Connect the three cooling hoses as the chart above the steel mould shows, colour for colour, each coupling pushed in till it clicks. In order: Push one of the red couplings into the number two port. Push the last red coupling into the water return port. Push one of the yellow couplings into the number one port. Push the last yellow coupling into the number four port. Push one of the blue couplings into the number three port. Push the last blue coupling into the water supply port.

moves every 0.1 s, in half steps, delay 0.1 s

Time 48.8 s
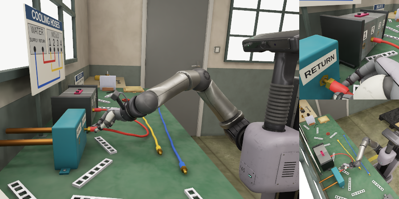C513 R459568409430567476466498594005t515526604i513549605m505538553r492536547e550529450

R494498498t504529486i506471484
R488498498t504533483i507468480
R481498495
R477500494
R476500491
R476500491
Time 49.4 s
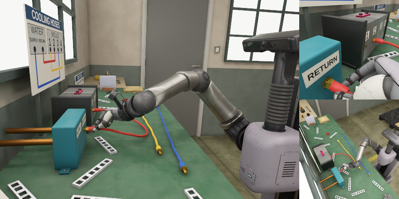C513 R457568409430567476466498594004t513527604i513549605m505538553r492536547e549530449

R474502490
Rt505532483i507467480
hold
hold
hold
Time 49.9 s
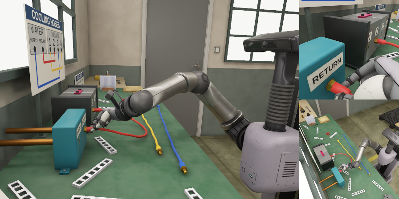C513 R456568409430567476466498594004t511526604i513549605m505538553r492536547e548532448

R495502496
R501500498500500500500
R506500500
R508498501
hold
hold
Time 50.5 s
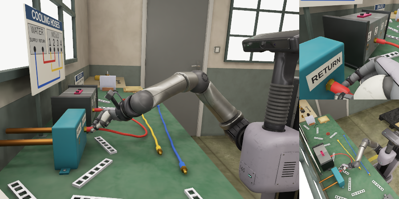C513 R456568409430567476467498594004t513526604i513549605m505538553r492536547e548531448

Rt502527488i505473486
Rt501521492i504479490
Rt501524490i504476488
Rt502527488i505473485
Rt501515495i503485494
R503498499t501500500i499500500
R503496499t500499500i499502500
R501494498t499498500i498502500
R504490500502498501500t499497499i499503499
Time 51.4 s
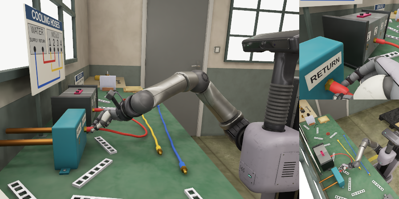C513 R456568409430567476466498594007t513524604i514551606m505538553r492536547e549531449

R509482499508496503500t500493500i500508500m500500502r500499502
R519470501514490507500t500490500i500512500m500497504r500499504
R527460502519482511500t500493500m500500504r500499504
R537456503520472514500m500500505r500499505
R545458504520464514500t500499500m500500505r500499504
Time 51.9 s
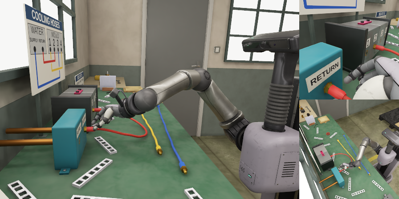C513 R459563409429566477460489591022t513515604i513563605m505537557r492535551e553527452

R549466505516458514500m500500505r500499504
R552474504510456512500m500500503
R554482505507454509500
R554488505504452508500
R554494505502450505500e525522605
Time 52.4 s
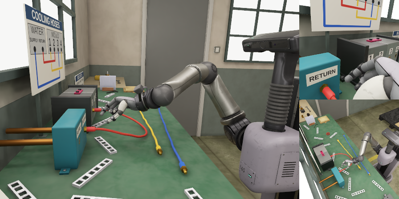C513 R469557410432563462437477574023t513514604i513564605m505537562r492534556e563522467

R552498502500450504500e511546615
R552500502499450504500e499566619
R552502504499452504500e499574613
R553504507497452501500e507572601
R554506505497452501500e509574591
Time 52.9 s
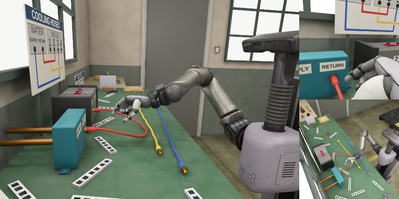C513 R480557410448561441416475548023t513514604i513564605m505537562r492534556e564534490

R554508505498450499500e513574580
R555510506499450497500
R555512506498450495500e520566561
R558514504498450495500e517568553
R558518504498450493500e516566549
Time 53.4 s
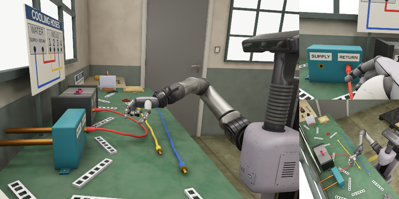C513 R492559411472560425404477517023t513514604i513564605m505537562r492534556e567548504

R558522504500450494500
R558524504501452492500
R557526502501452492500
R555528501504452489500
R549532499505452487500
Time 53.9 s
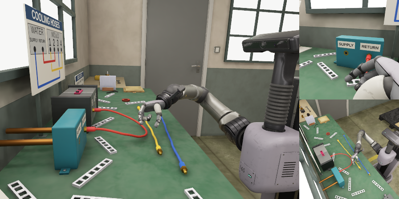C513 R505564412502561421403482484023t513514604i513564605m505537562r492534556e570559511

R544536497507452486500
R534540494508456484500
R525540490510462485500
R517536489509470486500
R510528491508478490500
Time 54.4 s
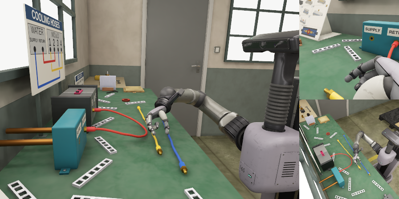C513 R514572412532563429411494454023t513514604i513564605m505537562r492534556e566562510

hold
hold
hold
hold
R487514482504498501500t500504500i500496500
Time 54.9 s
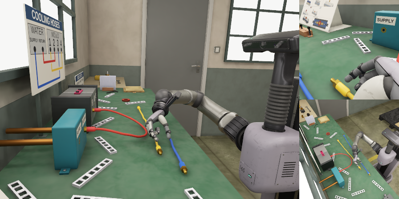C513 R515575411539564434415498448023t513514604i513564605m505537562r492534556e564562509

R475530469506496502500t500505500i500495500
R476542468506496502500i500495500
R485544477t500504500i500495500
R495532490t500503500i500495500
Rt500503500i500495500
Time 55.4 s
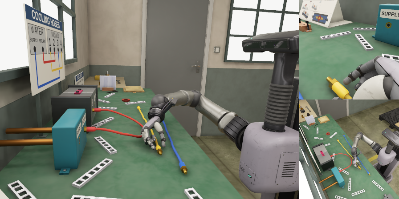C513 R511582407540566436416499446014t513520604i513557606m505537562r492534556e560561506

R501506496t500503500i500495500
Rt499503500i500494500
Rt499504500i500494500
Rt498504500i500493500
Rt499504499i501493498
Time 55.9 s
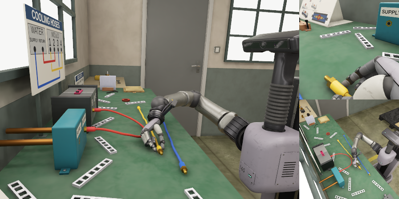C513 R511582407539566436416498446008t514523605i513551607m505537562r492534556e560561506

Rt500515495i503483492m500500498r500500498
Rt502526490i505475486m500500497
Rt502529488i505475486r500500497
Ri505475487m500500497
R503500499r500500498
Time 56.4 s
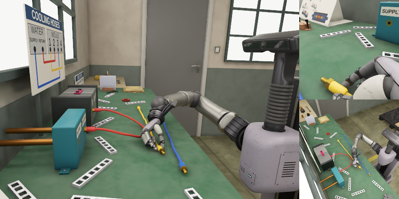C513 R511583407540566436416499446005t515524604i514547605m505537559r492534553e560561506

R508488501498502506500m500500497r500500498
R518472504494508511500i505475486r500500498
R524448511490516515500t502524490i505477488m500500497r500500498
R528432517487524519500t501516495i503484493r500500498
R520426527488532521500t501512497i502488496m500500498r500500498
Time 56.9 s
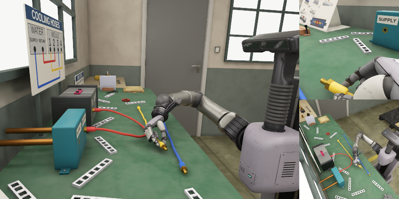C513 R514576408530566431412490453005t513525604i514548605m506537555r492534550e565562509

R509430533490540522500i502488495m500500498r500501498
R492438538493544519500m500501498
R478448541494548515500
R465458542497548509500
R458466544498550506500t502513496r500501499
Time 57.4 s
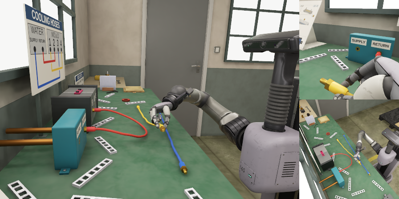C513 R511564416499564423404477482006t513524604i514548605m506538553r492535548e574564514

R451472546500550504500
R447478544501552503500e499492497
R445482544501552503500
R444486543502552501500
R444490543502552501500
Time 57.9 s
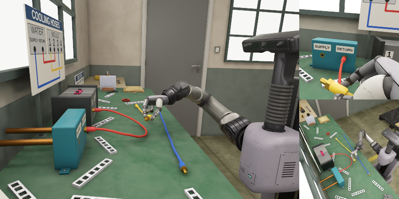C513 R499560426471564429405475517006t513525604i514548605m506538553r492536547e574562513

R444494543501552498500
R444496541501552498500
R442500542499552497500
R442504540500550496500
R440506542500550496500
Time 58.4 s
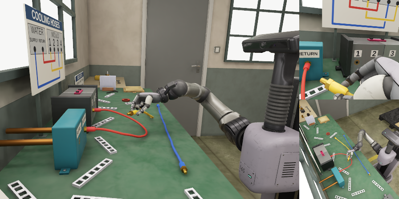C513 R488559434451565442415477547006t513525604i514548605m506538553r492536547e571556510

R440510540498550495500
R440512540498550495500
R439516537496550492500
R437516537495550492500
R436518534493550491500
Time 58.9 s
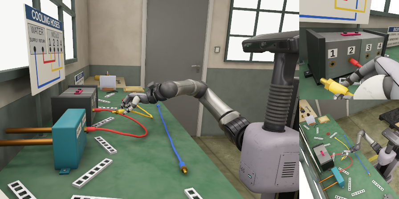C513 R475562444436566461435482574006t513525604i514548605m506538553r492536547e565548503

R436520529488550491500t503513496i502488496r499501500
R436522523486546491500
R438522518484542492500
R447518510484532492500
R458514504485524494500
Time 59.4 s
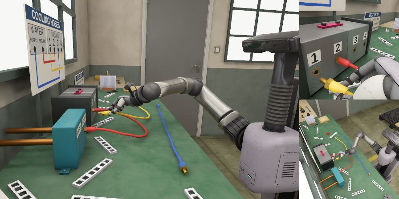C513 R460567450431568477464494593005t514526604i514549606m506538553r491536547e554543489

R475508499
hold
hold
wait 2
R501498498499502502500
R499496497
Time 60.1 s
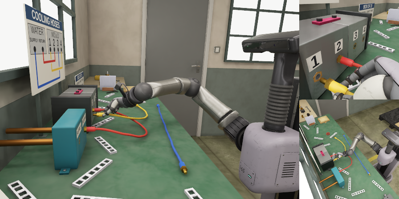C513 R457568450430568479469499595005t514526604i514549606m506538553r491536547e551543486

R494496498499502502500
R489496496
R484498496
R484498496
R489498496
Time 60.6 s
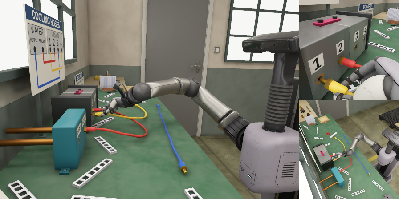C513 R454568450430568479470499596005t514526604i514549606m506538553r491536547e550543484

hold
R499498497t502511497i501487495
hold
hold
hold
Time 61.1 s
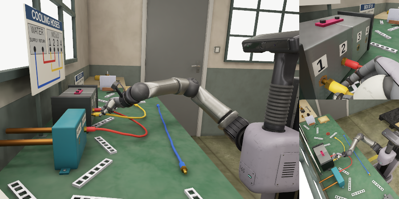C513 R453568450429568479470499595005t514525604i513549606m506538553r491536547e549543484

Rt503513496i503486495
R499498497t503515495i503485494
R497498497t503516495i503483494
R495498496t503519493i503479491
R495498496t503523491i503476488
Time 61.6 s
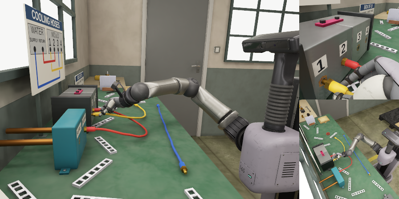C513 R453568450429568479471499596005t515526604i515549606m506538553r491536547e549543484

R493500495t504526489i504473486
R491500497t504529487i506471484
R485500494t504532484i507469481
R481500493t505533483i508468480
R480500490t504533483
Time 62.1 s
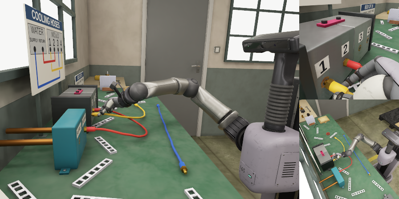C513 R451568450430568479471499596004t515526604i513548606m506538553r491536547e548543482

R479498492
R477500492
R478502490
hold
R488500491t504532484i508466479
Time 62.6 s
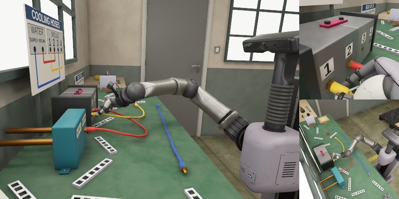C513 R450568449430568479471499596004t513527604i513548606m506538553r491536547e547543481

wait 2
R496500494
R503500497500500500500
R507500498
R509498499
hold
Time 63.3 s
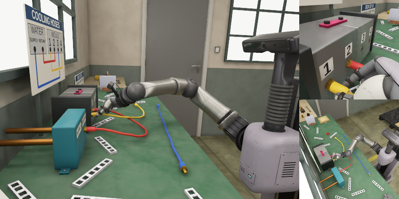C513 R450568450430568480471499596004t513527604i513548606m506538553r491536547e548543481

R507498498
hold
hold
hold
R503498497t501517494i504481492
Rt499500500i500500501
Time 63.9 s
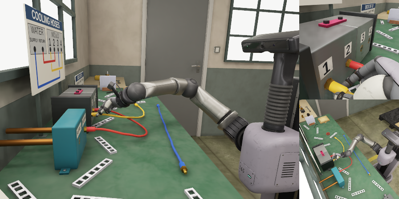C513 R450568450430568480471499596004t514526604i513548606m506538553r491536547e548543482

R503496497t500499500i500501500
R504492500t500497500i500502499
R511478504500504500500t500497500i500502499
R520462514499508502500t500493500i500509499m500500502r500499502
R533448538499518504500t499489500i499514499m500497504r500499504
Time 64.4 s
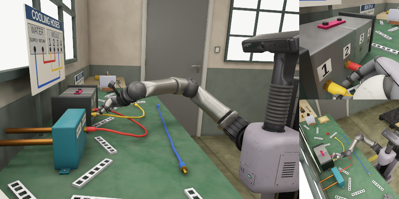C513 R451566450429568480472499596010t514523604i513552606m506538553r491536547e548543482

R543444567500526506500t499493500i500511499m500500504r500499504
R549454597500536506500i500505500m500500505r501499505
R550466619500540506500m500500505
R546482628500542506500m500500505r500499504
R544492634500542506500
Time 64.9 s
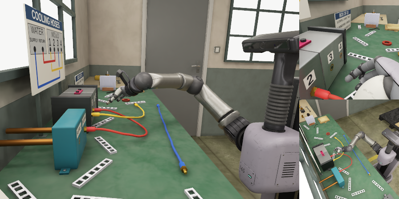C513 R460557470424565497496499600023t513514604i513564605m506536561r492534554e556541490

R546502634500540504500
R546506634502540505500
R548510635501540503500
R549516633501540503500
R549520631502540501500t499500500
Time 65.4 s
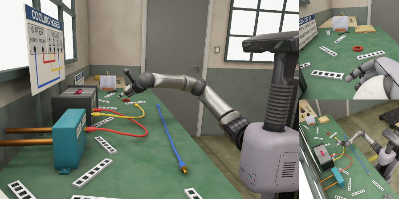C513 R470559499424562519524499597023t513514604i513564605m506537562r491534555e564545500

R552524630502540501500
R553530628501538498500
R551536626501538498500e522544538
R547546620501538498500
R541552609499538497500
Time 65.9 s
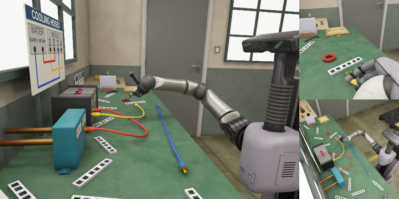C513 R480565527432562539549499587023t512514604i513564605m506537562r491534555e569553508

R528556585499534497500
R516552559499528497500
R507536533501518498500
R503520514
hold
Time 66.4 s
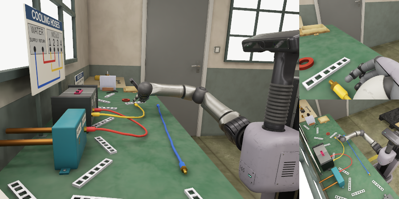C513 R484575539441564550564498577023t512514604i513564605m506537562r491534555e568557509

hold
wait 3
R500496496
hold
hold
hold
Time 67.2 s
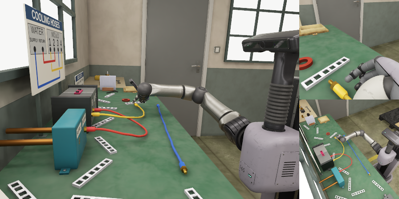C513 R484575539442564550564498577023t512514604i513564605m506537562r491534555e568557509

R503514516497500497500t500504500i500496500
R505528532493500495500t500505500i500495500
R505542532i500495500
R503542520497500497500t500504500i500495500
R502530507t500503500i500495500
Rt500503500i500495500
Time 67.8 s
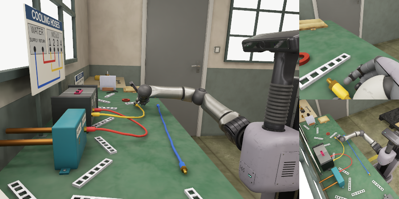C513 R484581544443567548564499577015t513520604i513557605m506537562r491534555e568560510

Rt500503500i500495500
Rt499503500i500495500
Rt499504500i501495500
R500502500t499504500i501494500
Rt499504499i501495498
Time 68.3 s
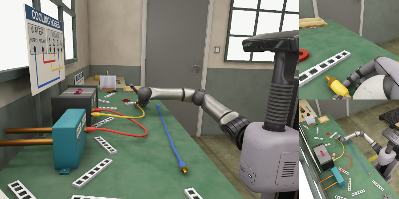C513 R485582544443567548564498577009t514523605i513551606m506537562r491534555e568560511

Rt500515495i502485493m500500498r500500498
Rt501525490i504476488m500500497
Rt502528488i505475487r500500497
Rm500500497
R502498501i505475487r500500498
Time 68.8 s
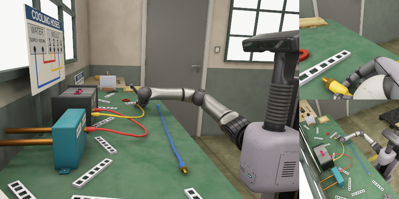C513 R484583544443567548564499577004t515525604i514548605m506537559r491534553e568560511

R508486501m500500497r500500498
R517468500502496501500r500500498
R527442497501490503500t501519493i504481491m500500497r500500498
R532420488501482503500t500510497i502488496r500501498e537522522
R520408475501472503500m500500498r500501498e532520518
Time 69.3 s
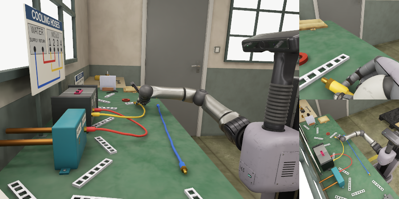C513 R486579544442566547562498578004t514526604i513549605m506537556r491534550e571560512

R502410460502462501500m500500498r500501498e519516511
R478422445502458501500t501511497e501508503
R460440436500454500500t502514496i503485494r500501499
R445460430500454500500t502518494i503483492
R439472428500452500500t502521493i503480491
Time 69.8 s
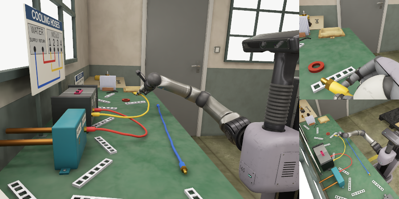C513 R484562535431566529538499592005t513525604i514549605m506537553r491536547e573562513

R435482427500452500500t503523491i504478489
R433492426499452497500t503520492i504481491
R432502426499452497500t503517494i502483493m500501499
R430510425499452497500t504520493i504481491
R427518426501454498500t504523491i505478489
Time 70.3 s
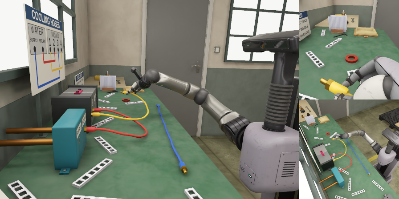C513 R470560519426567505505499600005t513525604i513548605m506538552r491536547e570558510

R422524428501454498500t504525489i505476487
R420528434501456498500t503526488i505475486
R421530443500460500500
R428528458500468500500t504526489
R442522472500476500500
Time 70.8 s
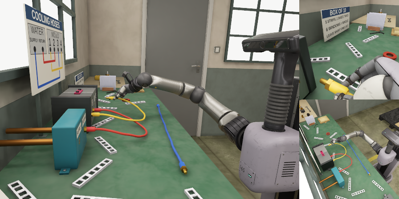C513 R454565505429568482475498597005t513526603i514548605m506538552r491536547e562555505

R463514484
Rt504523491i504478489
Rt503515495i502485494r500500499
Rt502511497i501489496
Ri502489496
